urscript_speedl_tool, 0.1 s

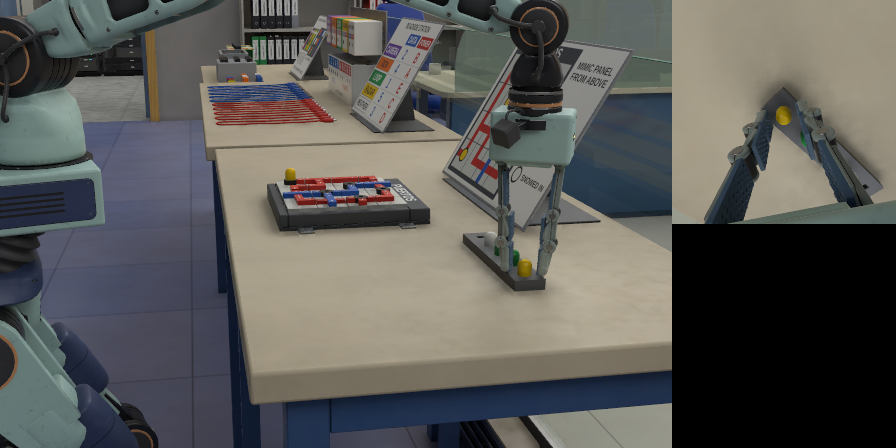R 236 327 1009, 0 100 1, -94 0 35, 32. Base. Camera 1217, 0 27 96, 100 0 0

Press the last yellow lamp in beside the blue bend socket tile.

speedl(in_tool([0.000, 0.000, 0.000, 0.00, 0.00, 0.00]), a=5)
rq_move(197)
set_base([0.000, 0.000, 0.00])
